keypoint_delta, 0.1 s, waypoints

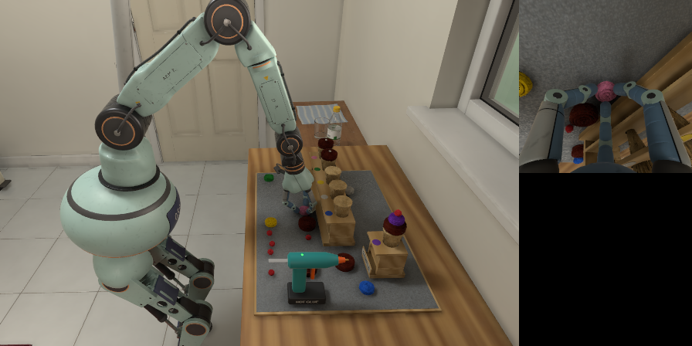R 121 705 853, 21 98 1, 96 -21 16, 28, tips 0 -22 146, 19 11 146, -18 11 147. Base. Camera 1487, -2 56 83, 100 3 0

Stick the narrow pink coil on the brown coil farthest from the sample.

R500500500515496503486503498t500505498i493496497m506496497 B500500500
